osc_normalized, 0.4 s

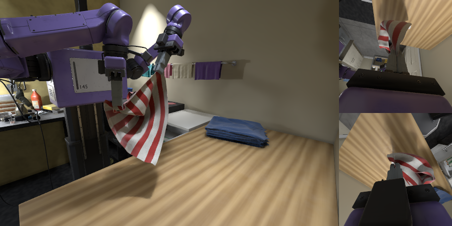R 474 -77 1144, -3 -4 -100, -85 53 0, 2. L 479 87 1238, 0 -50 -86, 100 0 0, 5. Base. Camera 900 -298 1230, -67 70 -26, 72 69 1

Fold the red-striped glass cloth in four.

[0.003, 0.000, 0.002, 0.000, 0.000, 0.000, 0.98, 0.000, 0.000, 0.000, 0.000, 0.000, 0.000, 1.00, 0.000, 0.000, 0.000]
